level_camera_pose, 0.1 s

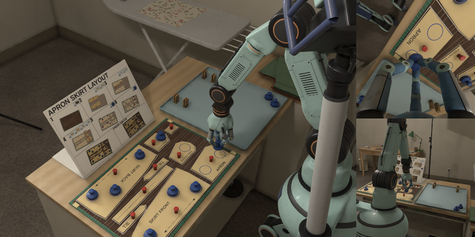R 157 1027 1011, 2 100 1, -91 1 42, 11, tips 0 -13 146, 12 7 146, -11 7 147. Base. Camera 1126, 0 67 74, 100 0 0
R539757503502600501409501542011t500500500i500500500m500500500 B500500500

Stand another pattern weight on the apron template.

R532759493501600500405501533000t500516491i481489488m521487486
